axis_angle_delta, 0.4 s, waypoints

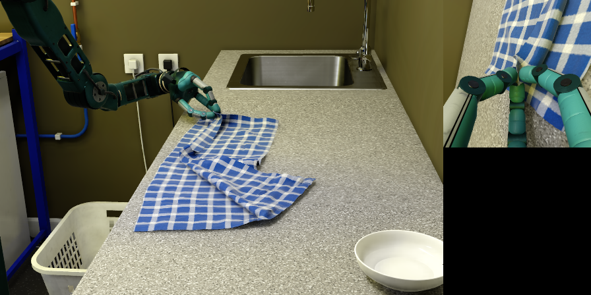R 540 -72 950, 19 -89 -42, -9 42 -91, 4, tips 0 -7 154, 10 6 153, -10 6 153. Camera -425 -1362 1432, 57 75 -34, 79 -62 -3

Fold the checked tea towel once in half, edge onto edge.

position: 0.0 0.7 -0.6; rotation: -0.99 -0.09 -0.10 0.8; gripper: 0.0; thumb: 0.0 1.5 -0.8; index: -1.6 -0.9 -1.0; middle: 1.5 -0.8 -0.9
